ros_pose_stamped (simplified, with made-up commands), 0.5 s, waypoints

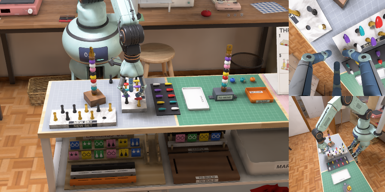R 557 167 102, -1 -1 -100, -52 86 -1, 33, tips 0 -24 146, 21 12 146, -21 12 146. Base. Camera 1926 93 965, -84 8 -54, 8 100 1
pose: {position: {x: 0.5567, y: 0.1667, z: 0.1021}, orientation: {x: 0.268, y: -0.963, z: 0.004, w: 0.004}}
gripper: {position: 0.0325}
thumb: {thumb_x: 0.0000, thumb_y: -0.0242, thumb_z: 0.1464}
index: {index_x: 0.0212, index_y: 0.0123, index_z: 0.1463}
middle: {middle_x: -0.0210, middle_y: 0.0120, middle_z: 0.1464}
base: {forward: 0.0000, left: 0.0000, turn_left: 0.000}

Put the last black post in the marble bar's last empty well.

pose: {position: {x: 0.4448, y: 0.1697, z: 0.1029}, orientation: {x: 0.210, y: -0.978, z: 0.003, w: 0.003}}
gripper: {position: 0.0326}
thumb: {thumb_x: 0.0000, thumb_y: -0.0246, thumb_z: 0.1465}
index: {index_x: 0.0218, index_y: 0.0126, index_z: 0.1463}
middle: {middle_x: -0.0217, middle_y: 0.0123, middle_z: 0.1466}
base: {forward: -0.0002, left: -0.0001, turn_left: 0.000}
